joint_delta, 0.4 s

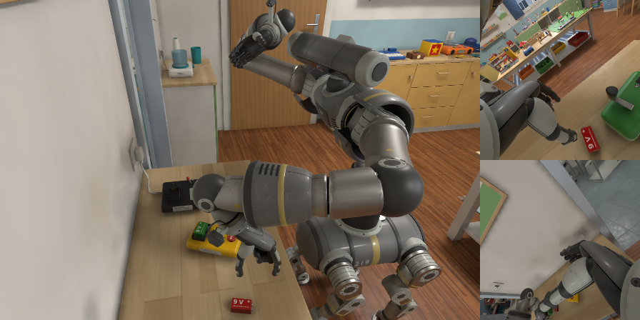R joints 130 43 -40 139 -103 88 -13, 507 -26 453, 32 94 -13, 83 -34 -43, 81, tips 13 -10 103, 18 89 104, 3 90 105, -11 90 102, -24 88 86. L joints 142 63 -119 91 101 -115 -158, 573 437 111, 7 18 -98, 99 -11 5, 40, tips 12 -3 105, 12 -75 105, 6 -36 62, -9 -34 55, -18 -33 50. Torso joints 135. Camera 682 820 633, -15 -83 -53, -98 18 0

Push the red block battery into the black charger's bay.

L430436493426439540387499t500499500i500501500m500500500r500501500l500500500
